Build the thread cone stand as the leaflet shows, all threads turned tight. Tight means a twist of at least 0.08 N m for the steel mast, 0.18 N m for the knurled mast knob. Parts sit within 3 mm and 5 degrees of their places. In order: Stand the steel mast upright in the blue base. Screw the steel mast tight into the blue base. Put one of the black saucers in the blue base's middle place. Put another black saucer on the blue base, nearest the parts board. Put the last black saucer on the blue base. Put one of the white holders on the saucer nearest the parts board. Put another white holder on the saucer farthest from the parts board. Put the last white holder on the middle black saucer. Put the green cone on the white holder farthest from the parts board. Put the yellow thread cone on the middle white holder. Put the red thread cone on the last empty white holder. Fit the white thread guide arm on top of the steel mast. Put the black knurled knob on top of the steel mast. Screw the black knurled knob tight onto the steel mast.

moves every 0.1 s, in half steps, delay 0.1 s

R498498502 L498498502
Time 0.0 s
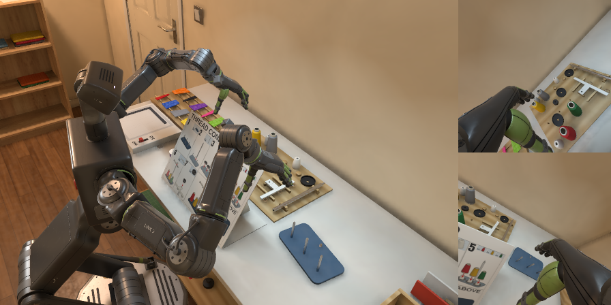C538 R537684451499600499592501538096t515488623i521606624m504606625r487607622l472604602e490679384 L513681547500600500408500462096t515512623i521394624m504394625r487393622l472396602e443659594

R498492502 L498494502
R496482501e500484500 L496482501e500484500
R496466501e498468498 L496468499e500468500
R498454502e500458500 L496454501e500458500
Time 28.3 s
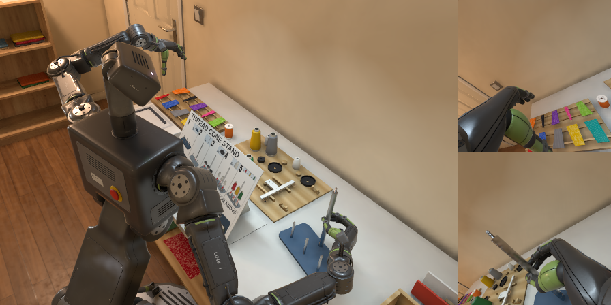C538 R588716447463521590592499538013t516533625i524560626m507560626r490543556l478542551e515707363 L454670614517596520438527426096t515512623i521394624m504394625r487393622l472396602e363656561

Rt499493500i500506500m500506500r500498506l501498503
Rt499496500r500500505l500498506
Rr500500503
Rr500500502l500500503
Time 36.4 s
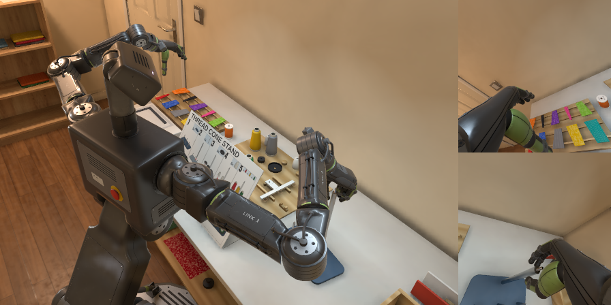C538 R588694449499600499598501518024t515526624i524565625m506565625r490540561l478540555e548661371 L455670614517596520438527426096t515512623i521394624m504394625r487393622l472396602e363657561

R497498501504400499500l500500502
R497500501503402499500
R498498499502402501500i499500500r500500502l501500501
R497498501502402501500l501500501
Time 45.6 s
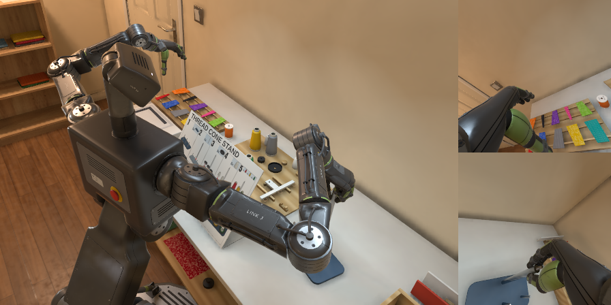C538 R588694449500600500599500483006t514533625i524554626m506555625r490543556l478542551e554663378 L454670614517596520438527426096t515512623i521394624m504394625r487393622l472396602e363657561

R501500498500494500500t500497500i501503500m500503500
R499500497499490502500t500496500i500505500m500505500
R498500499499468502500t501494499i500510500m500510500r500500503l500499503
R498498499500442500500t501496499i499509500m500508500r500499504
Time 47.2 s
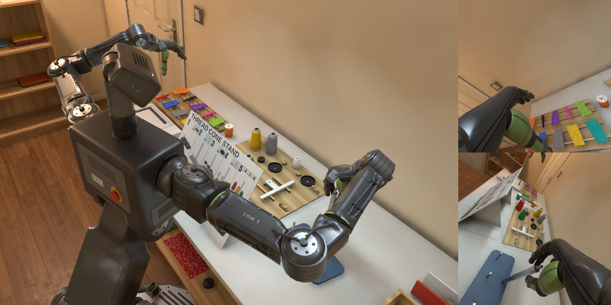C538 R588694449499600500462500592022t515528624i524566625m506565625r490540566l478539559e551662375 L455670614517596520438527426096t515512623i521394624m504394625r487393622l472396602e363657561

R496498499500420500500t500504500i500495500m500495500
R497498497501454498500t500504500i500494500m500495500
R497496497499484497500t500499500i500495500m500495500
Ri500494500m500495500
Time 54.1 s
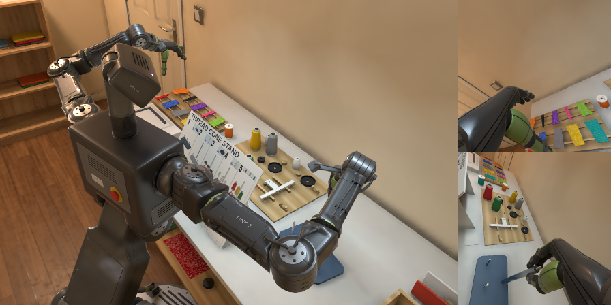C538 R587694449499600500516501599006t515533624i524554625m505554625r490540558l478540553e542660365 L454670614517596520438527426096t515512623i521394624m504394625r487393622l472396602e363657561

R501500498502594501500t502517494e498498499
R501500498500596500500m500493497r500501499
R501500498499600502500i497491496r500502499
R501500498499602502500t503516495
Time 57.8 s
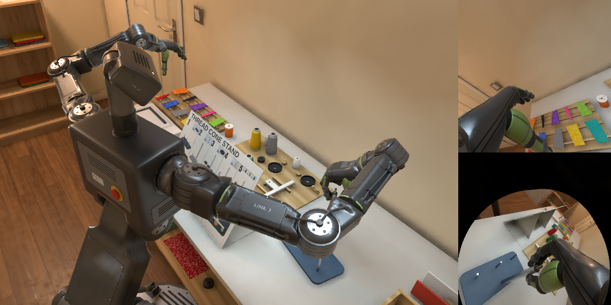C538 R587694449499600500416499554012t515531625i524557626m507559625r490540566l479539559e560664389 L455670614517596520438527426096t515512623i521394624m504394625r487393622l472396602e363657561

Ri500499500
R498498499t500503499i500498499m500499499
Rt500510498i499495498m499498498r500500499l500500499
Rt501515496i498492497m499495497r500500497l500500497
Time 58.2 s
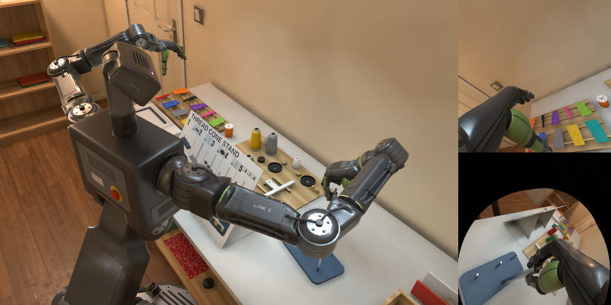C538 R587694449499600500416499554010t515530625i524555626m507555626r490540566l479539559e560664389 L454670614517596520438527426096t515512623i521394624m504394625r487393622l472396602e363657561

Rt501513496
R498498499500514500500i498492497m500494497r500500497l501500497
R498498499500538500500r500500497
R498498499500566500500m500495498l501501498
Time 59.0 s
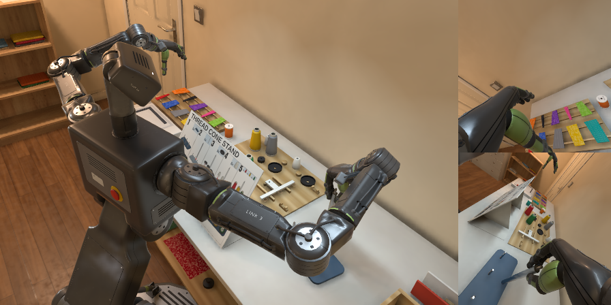C538 R587694449499600500466500594007t514533624i524554626m506555625r490540559l479540554e551661374 L454670613517596520438527426096t515512623i521394624m504394625r487393622l472396602e363657561

R500498500500600500500t503517495i497490496m499493496
R500498500500598500500r499501499l500501499
R501498498500596500500m500493497l500501499e479492481
R501498498503596499500r500501499
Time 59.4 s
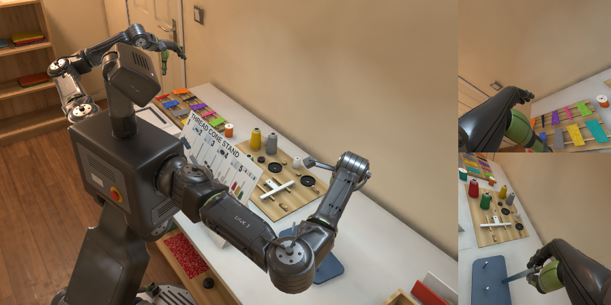C538 R587694449499600499539501592006t514533624i524554626m506554625r490541557l478541552e541659364 L454670614517596520438527426096t515512623i521394624m504394625r487393622l472396602e363657561

R501498498500596500500
R501500498500596500500
R501500498500600500500
R501498498500600500500t503517494r499501499
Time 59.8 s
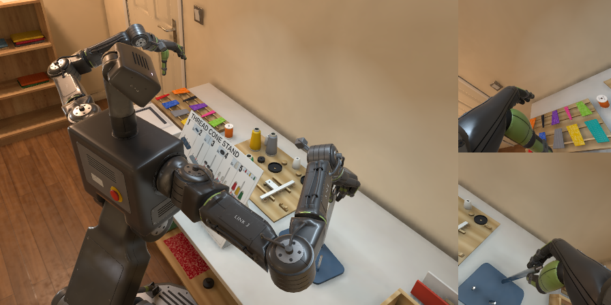C538 R588694449499600500589501545006t514533624i524554626m506555625r490542556l478541551e543658366 L454670614517596520438527426096t515512623i521394624m504394625r487393622l472396602e363657561

R501498498500588500500
R501498498500570500500
R501498498500542500500
hold
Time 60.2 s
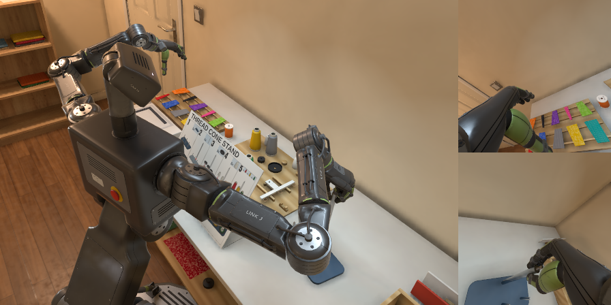C538 R588694449500600500598500482006t514533624i523554625m506555625r490543556l478542551e554663378 L455670614517596520438527426096t515512623i521394624m504394625r487393622l472396602e363657561

R499498497499502502500
hold
Rt503513496i499493497m500495497
R499498497500498500500t501505499i500497499m500498499
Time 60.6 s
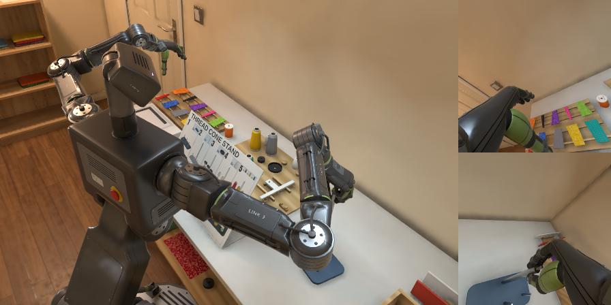C538 R588694449500600500597500476006t514533624i523554625m506555625r490543556l478542551e555663380 L454670614517596520438527426096t515512623i521394624m504394625r487393622l472396602e363657561

R498498499500496500500t500499500i500501500m500501500
R500498500500494500500t500497500i500503500m500503500
R500498500500488500500t500495500i500505500m500505500
R499498497500468500500t501493500i500511500m500511500r500498504l500500503
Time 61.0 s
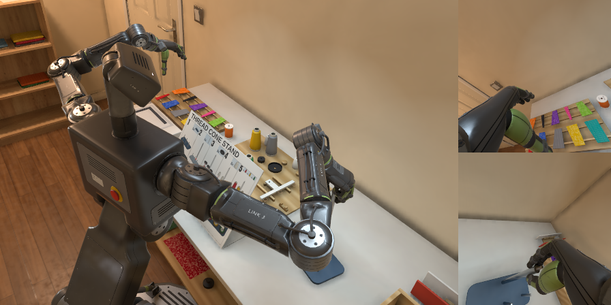C538 R588694449500600500598500479010t514531624i524555626m506556625r490543556l478542551e555663380 L454670614517596520438527426096t515512623i521394624m504394625r487393622l472396602e363657561

R498498499500444500500t501496500i499509500m500508500r500499504l500499503
R496498499502422501500t501501500r500498507l501498506e450480438
R496498499502406501500l501499503
R497498497502402501500r500500503l500500503
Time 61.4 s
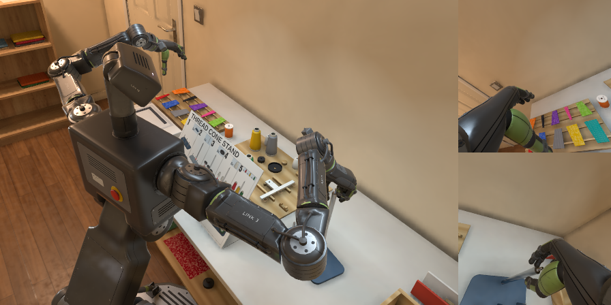C538 R588694449499600500599501517025t515526624i523565625m506566625r490541561l478540555e548660371 L454670614517596520438527426096t515512623i521394624m504394625r487393622l472396602e363657561

R498498499502406501500r500500502l500500502
R499498502503406499500r500500502e484506485
R499498502503406499500r500500502
R498496499501406498500l501500501
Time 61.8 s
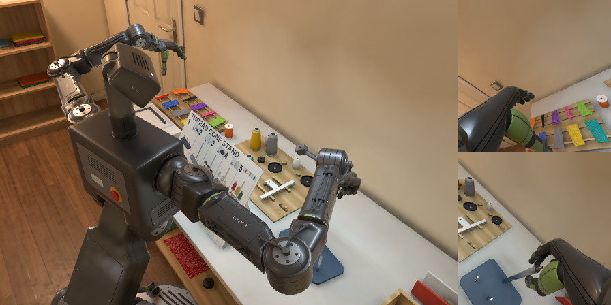C538 R587694449499600500563501577023t515528624i523566625m506566625r490540565l478540558e540658363 L454670614517596520438527426096t515512623i521394624m504394625r487393622l472396602e363657561

R496498499500404500500
R496498499500400500500l501499501
R498498499501398498500
R497498501503406499500
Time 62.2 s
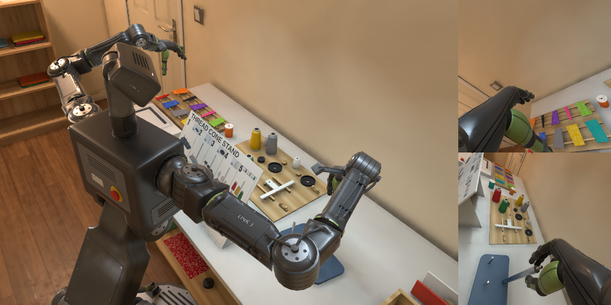C538 R587694449499600500507500600023t515528624i523566625m506566625r490540566l479540559e546660368 L454670614517596520438527426096t515512623i521394624m504394625r487393622l472396602e363657561

R496498501502420501500
R496498499500446500500t500505500i500495500m500496500
R497498497498474499500
Rt500505500i500495500m500495500
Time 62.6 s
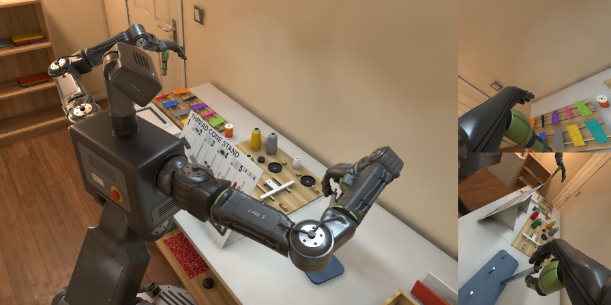C538 R587694449499600501443499582021t515529624i523564626m506565625r490540566l479539560e554663379 L455670614517596520438527426096t515512623i521394624m504394625r487393622l472396602e363657561

R496496499501500498500t500499500i500495500m500495500
Ri500495500m500495500
Ri500494500m500495500
Ri500494500m500495500
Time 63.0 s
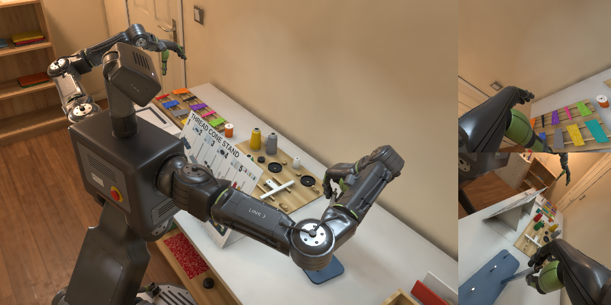C538 R587694449500600500440500580013t515530625i523558626m506558625r490540566l479539560e555663380 L454670613517596520438527426096t515512623i521394624m504394625r487393622l472396602e363657561

Rm500495500
Ri500500499m500495500
Rt501510498i499495498m500498499r500500499l500500499
Rt501517496i498492497m499496497r500500497l500500497
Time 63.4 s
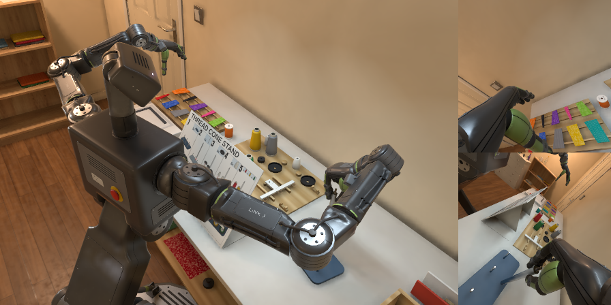C538 R587694449500600500440500580010t515529625i524554626m506553626r490540566l479539560e555663380 L454670614517596520438527426096t515512623i521394624m504394625r487393622l472396602e363657561

Rt501518495i498490497m499494496l501500497
R499498497500514500500r500500497
R498500499500538500500t502517494i498489496m500492496r500500497l501501497
R498500499500562500500i497489496
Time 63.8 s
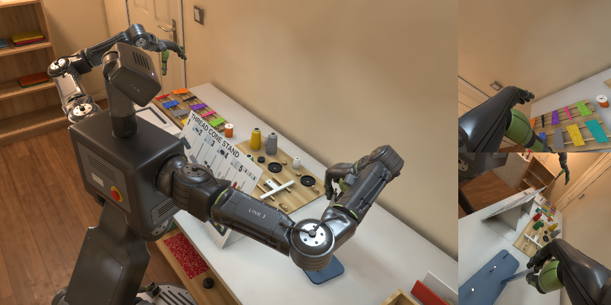C538 R587694449500600500444500583006t515532625i524553626m506553625r490540563l479539557e554663379 L455670614517596520438527426096t515512623i521394624m504394625r487393622l472396602e363657561

R501498498500580500500t503518494r500500497l500500498
R501500498500590500500t504521493i496489495m499491495r500501497l500500498
R499500497500594500500t504523492i496487495m499490495l500500498e456492453
R499500497500594500500t505524491r500501498l500501498
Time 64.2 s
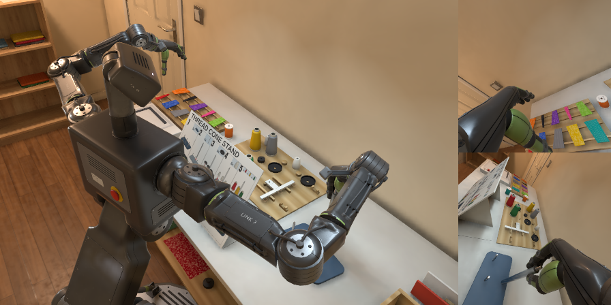C538 R588694449500600500496500600006t514532624i524553626m506553625r490540559l479539554e546660369 L454670614517596520438527426096t515512623i521394624m504394625r487393622l472396602e363657561

R501500498500594500500i497486494m499489494r500501498
R499500497500592500500l500501499
R499500497500590500500
R499500497500592500500r500501499l500501499
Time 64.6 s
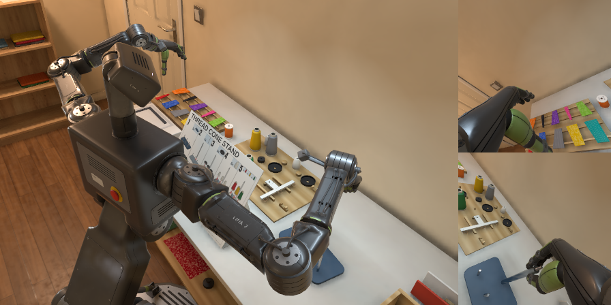C538 R588694449499600500561500580005t514533624i525551626m506553625r490542557l478541552e540658363 L454670614517596520438527426096t515512623i521394624m504394625r487393622l472396602e363657561

R498500499499594502500
R500500500499596502500
R499500497500596500500
R499500497500590500500
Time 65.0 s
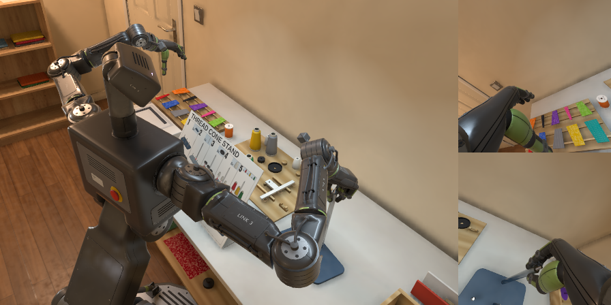C538 R588694449499600500597501523004t513533624i526551625m506553625r490542556l478542551e546659369 L454670614517596520438527426096t515512623i521394624m504394625r487393622l472396602e363657561

R498500499497578501500t508523492r499501500
R499500497497560501500
R499498497497536501500e521502534 Le501500498
R499498497499520502500t512523491m499487493e509484518 Le501500498
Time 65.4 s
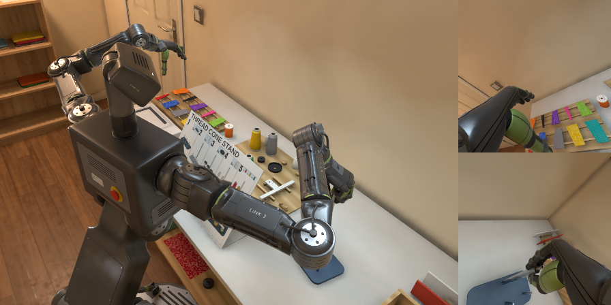C538 R588694449500600500594500467003t511534624i525550625m506554625r490543556l478542551e556664382 L454670614517596520438527426096t515512623i521394624m504394625r487393622l472396602e363657561

R499498497499516502500e505476510 Le501500498
R499498497499516502500
R499498497500514500500
R499498497500508500500t514523492i495489495m498486493
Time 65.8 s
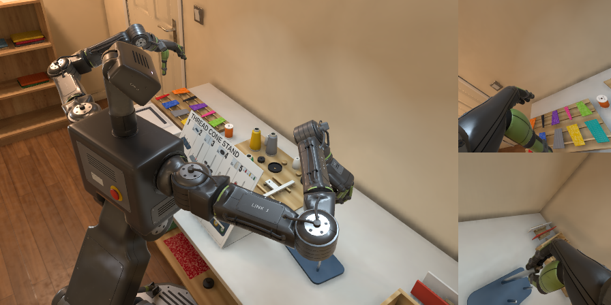C538 R588694448500600500589500454003t510534624i525549625m507555625r490543556l478542551e558661385 L454670614517596520438527426096t515512623i521394624m504394625r487393622l472396602e363657561

hold
Re498486499 Le501500498
Rt506521492i495490496m503494497
hold
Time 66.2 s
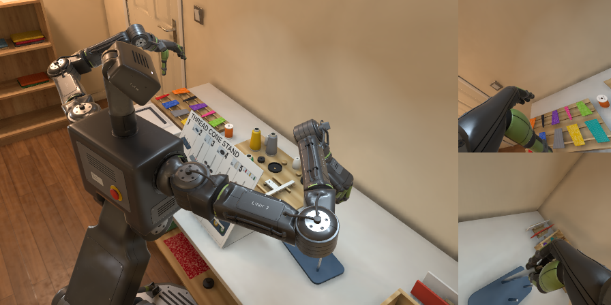C538 R587694449500600500587500451000t511536624i526551625m503547622r490543556l478542551e558659386 L454670614517596520438527426096t515512623i521394624m504394625r487393622l472396602e363657561

hold
Rt506521492i494484494m500493497
Rt503513496i496490497m499496498
Rt500502499i499498499m500500499
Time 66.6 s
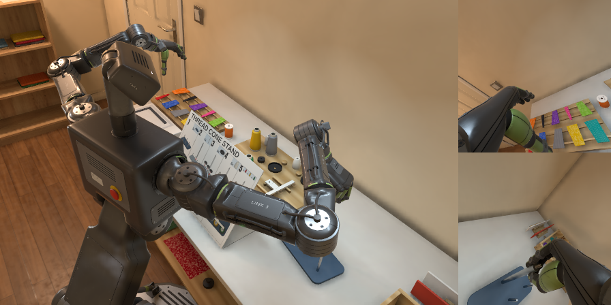C538 R588694448500600500587500451000t512536623i527554627m506548623r490543556l478542551e558658385 L454670614517596520438527426096t515512623i521394624m504394625r487393622l472396602e363657561

Rt500499500i500503500m500503500
Rt500497499i499502499m500505500
Rt501494499i500510499m500512501r500499501l500499501
Rt503491500i498515498m501518503r500500503
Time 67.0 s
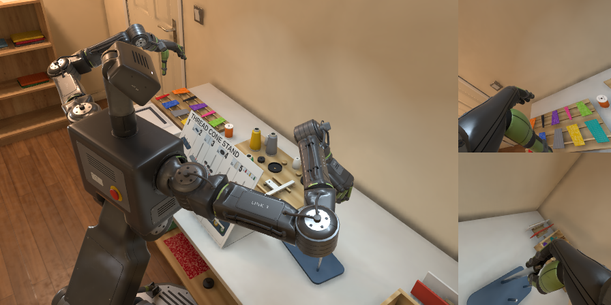C538 R588694448500600500587500451004t511533624i526555627m505548622r490543556l478542551e558658385 L454670614517596520438527426096t515512623i521394624m504394625r487393622l472396602e363657561

Rt504491500i499512497m501517502r500498505l500499504
Rt502498501i498505499m501507501r500499503
Rt501503501i499499501m500500501r501497504l501499506
Ri499498501r501498504l501499504
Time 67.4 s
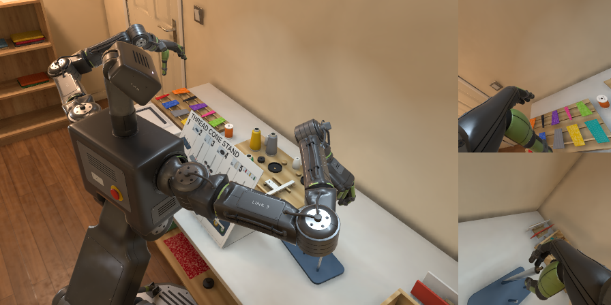C538 R588694449500600500587500451029t515524624i525568625m506568625r490541561l478540554e558658386 L455670614517596520438527426096t515512623i521394624m504394625r487393622l472396602e363657561

Rt500503500l501499504
Rr500500502
hold
R498498499500492500500r499501501
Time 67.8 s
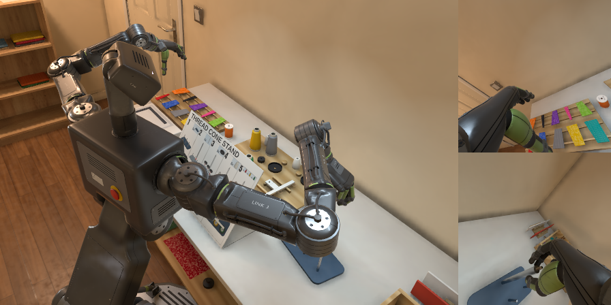C538 R588694448500600500587500451023t515528624i524566626m506565626r491539565l479539559e558658385 L454670614517596520438527426096t515512623i521394624m504394625r487393622l472396602e363657561

R500498500500470500500
R500498500500446500500
R498498499500426500500r500500501
R496498499500420500500e456530440
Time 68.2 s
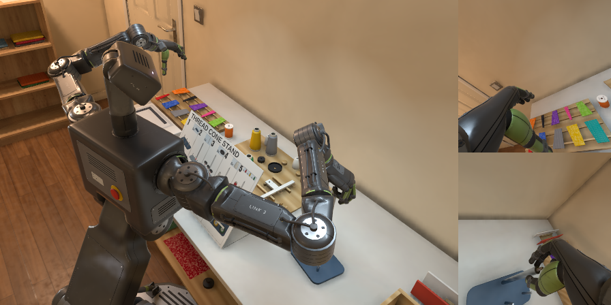C538 R588694449499600500596501471022t515528624i524566626m506565626r490540565l479539560e555660381 L455670614517596520438527426096t515512623i521394624m504394625r487393622l472396602e363657561

R498498499503428499500
R500498500503446499500t500504500i500494500m500494500
R500496500500472500500
Rt500504500i500494499m500494499
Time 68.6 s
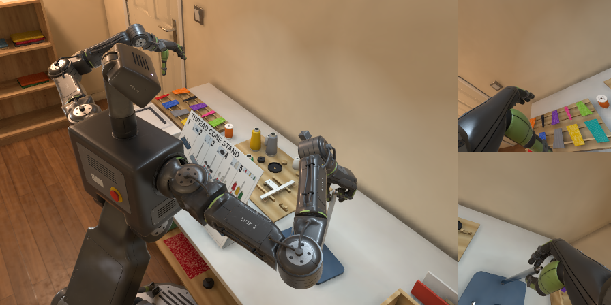C538 R588694449500600500597500524018t515530624i524563626m506562626r490540566l479539560e548665370 L454670613517596520438527426096t515512623i521394624m504394625r487393622l472396602e363658561

Rt500499500i500493500m500494500
Rm500495500
Ri500494500m500495500
Rt500501500
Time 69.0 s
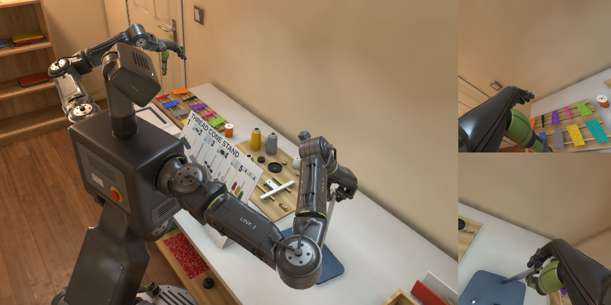C538 R588694449499600500597501525011t515529624i524555626m506556626r490540566l479539560e547665370 L454670614517596520438527426096t515512623i521394624m504394625r487393622l472396602e363658561

Rt501510498i499496498m500496498r500500499l500500499
Rt502518495i498493497m499494496r500500497l501500497
Rt502523492i497491495m499491494
Rr500500497l501501497
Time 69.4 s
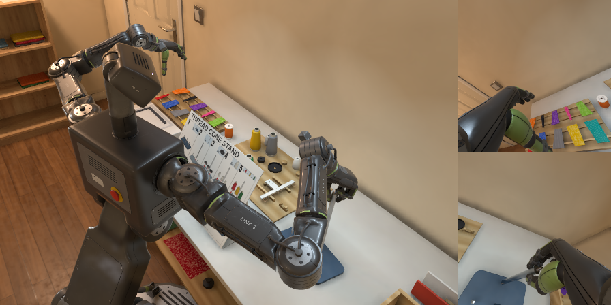C538 R588694449499600500597501525007t515532624i524553625m506554625r490540564l479539558e547665370 L455670614517596520438527426096t515512623i521394624m504394625r487393622l472396602e363658561

Ri498489495m500490495r500500497l501500497
Ri498489496r500500497l500500498
Rt502521492m499489495r500500497l500500498
Rt501522492i497489496r500501497l500500498
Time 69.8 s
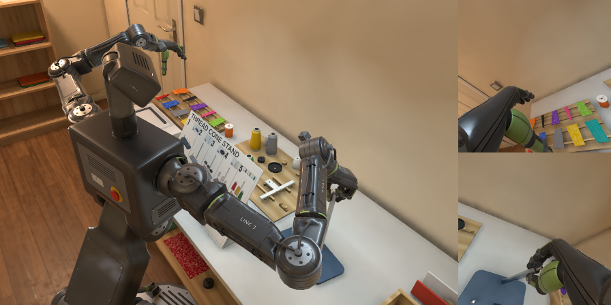C538 R588694449499600500597501525006t516532624i524553625m507554625r490540561l479539555e547665370 L454670614517596520438527426096t515512623i521394624m504394625r487393622l472396602e363658561

R498498499500508500500
R499498497500530500500r500501498l500501498
R499498497500548500500
R499498497500556500500t503523491r500501499
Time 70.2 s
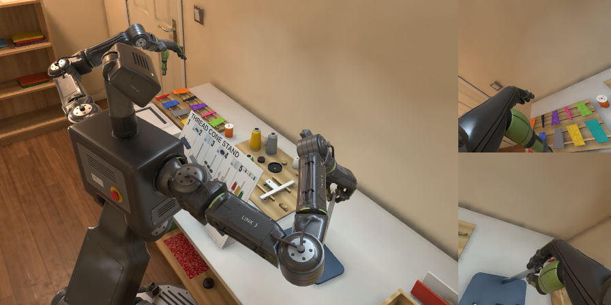C538 R588694449499600500599501511005t514533624i524552625m505554625r490541558l479540552e548664372 L454670614517596520438527426096t515512623i521394624m504394625r487393622l472396602e363658561

R499498497500550500500m500489494r500501499l500501499
R499498497500536500500t506524491m500488493
R499498496500524500500t508526490i497489495m500486492r499501499l500501499
R499498496500520500500t509528488m499484491
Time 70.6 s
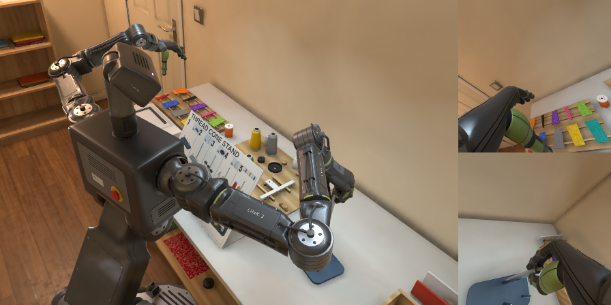C538 R588694449500600500598500479004t510533624i524550625m506555625r490542557l478541551e554662379 L454670614517596520438527426096t515512623i521394624m504394625r487393622l472396602e363658561

R499498497500518500500r500502499
R498498499500518500500t509528488
R498498499500518500500t510528488r500501500e507488517
R498498499499518502500
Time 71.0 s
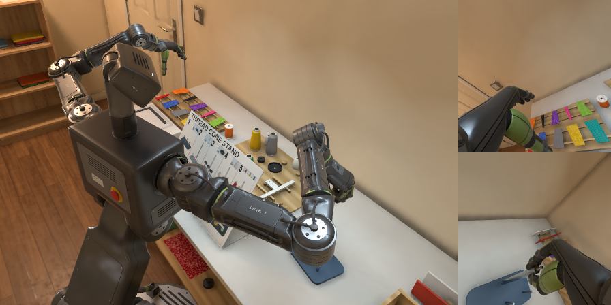C538 R588694449500600500594500465004t511533624i525550625m510556625r490543556l478542551e556661382 L454670614517596520438527426096t515512623i521394624m504394625r487393622l472396602e363658561

R499498497499518502500t511528488m495482490
R499498497500518500500
R499496497500516500500t513528488m496481489
R499496497500510500500
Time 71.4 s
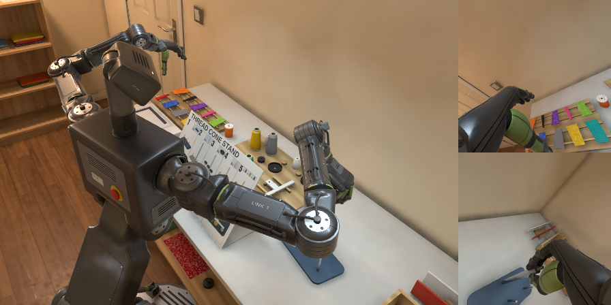C538 R588694449500600499589500455003t510534623i524549624m507555625r490543556l478542551e558659385 L454670614517596520438527426096t515512623i521394624m504394625r487393622l472396602e363657561

Rt514527489m499483491
hold
Rt515528488i496489494
Rt509517495i497493497m499489495
Rt501503499i499499499m499498499
Rt499498500i500502500m499501500
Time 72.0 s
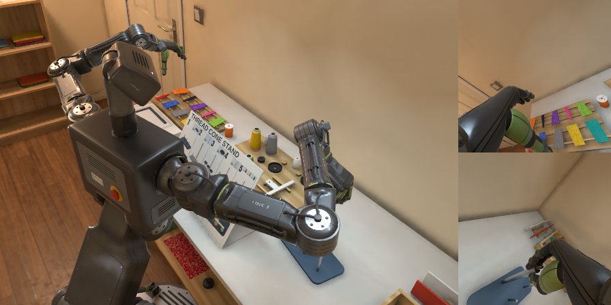C538 R588694448500600499587500451003t511534623i525550624m507555626r490543556l478542551e558659386 L454670614517596520438527426096t515512623i521394624m504394625r487393622l472396602e363657561

Rt500496500i500504500m500504500
Rt502493500i500511500m500509499r500499501l500499501
Rt504493500i500513500m500510499r500500503
Rt504497501i499511501m500506500r500499504l500499504
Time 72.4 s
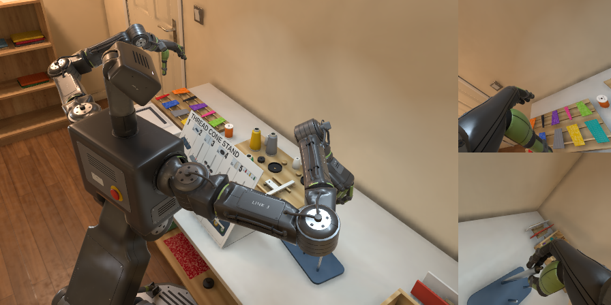C538 R588694449500600499587500451013t510529623i525555624m506560625r490543556l478541551e558658386 L455670614517596520438527426096t515512623i521394624m504394625r487393622l472396602e363657561

Rt503501501i499505501r500496505
Rr500498506l501499506
Rt501502500
Rr500501503l501499504
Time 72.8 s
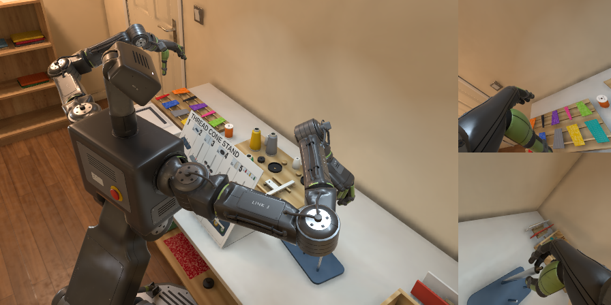C538 R588694449500600499587500451024t514527624i524566625m506566625r490540562l478540556e558658386 L454670614517596520438527426096t515512623i521394624m504394625r487393622l472396602e363657561

Rr500500502
hold
R499498497502490501500
R499500497502470501500
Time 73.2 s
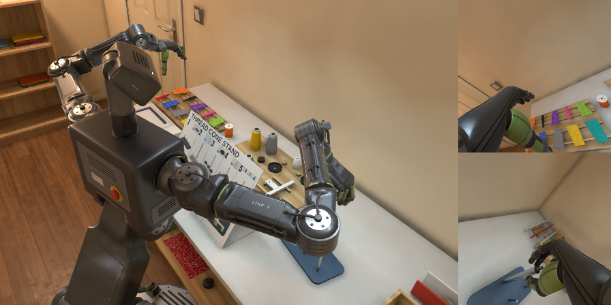C538 R588694449500600499588500452023t515528624i524565625m506566625r490540566l479539559e558658386 L454670614517596520438527426096t515512623i521394624m504394625r487393622l472396602e363657561

R499500497500446500500
R498498499500426500500
R498496499503420499500e456526440
R498498499503428499500
